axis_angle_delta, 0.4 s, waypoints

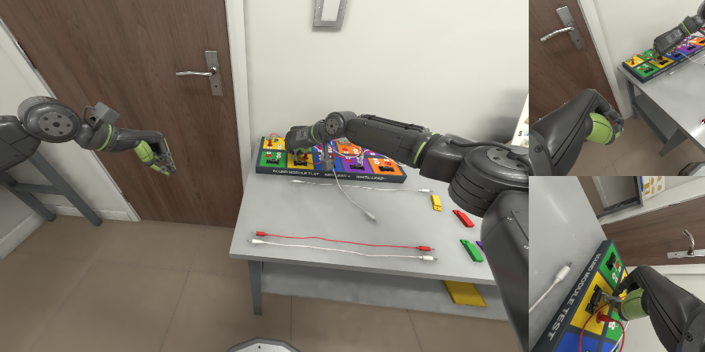R 691 -43 58, 57 -6 -82, 10 99 0, 0, tips 16 38 124, 16 57 125, 7 45 63, -10 43 56, -22 41 51. L 463 286 143, -6 -38 -92, -99 17 -1, 0, tips 14 -39 123, 19 -49 125, 6 -44 68, -10 -41 61, -21 -40 55. Base. Head 6 42. Camera 104 11 468, 74 7 -67, 10 -100 0

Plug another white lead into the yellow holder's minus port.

right position: 0.0 -0.3 -0.8; rotation: -0.03 0.05 1.00 14.5; gripper: 0.0; thumb: 0.6 2.7 -1.3; index: 0.6 -2.6 -1.3; middle: 0.0 0.0 0.0; ring: 0.0 0.1 0.0; little: 0.0 0.0 0.0
left position: 0.0 0.0 0.0; gripper: 0.0; thumb: 0.0 -0.3 -0.1; index: 0.0 -0.1 0.0; middle: 0.0 0.0 0.1; ring: 0.0 0.1 0.0; little: 0.1 0.0 0.1
base: 0.0 0.0 0.0
